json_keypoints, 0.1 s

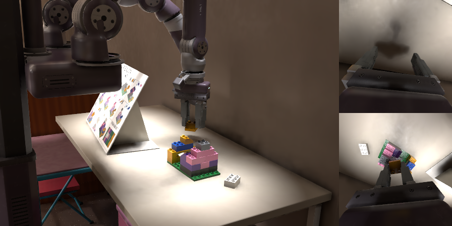R 339 -200 160, 0 0 -100, -68 74 0, 30. L 500 38 76, 0 -1 -100, -2 100 -1, 94. Base. Camera -232 -1086 481, 47 84 -27, 88 -48 2
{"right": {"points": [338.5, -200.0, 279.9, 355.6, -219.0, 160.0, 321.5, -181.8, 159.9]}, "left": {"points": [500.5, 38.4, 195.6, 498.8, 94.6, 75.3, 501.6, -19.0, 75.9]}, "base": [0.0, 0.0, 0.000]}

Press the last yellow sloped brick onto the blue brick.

{"right": {"points": [336.8, -168.1, 268.2, 342.1, -177.6, 148.2, 333.3, -159.6, 148.1]}, "left": {"points": [502.4, 41.1, 192.1, 501.7, 97.7, 72.0, 504.4, -15.9, 72.3]}, "base": [0.2, 0.0, 0.000]}
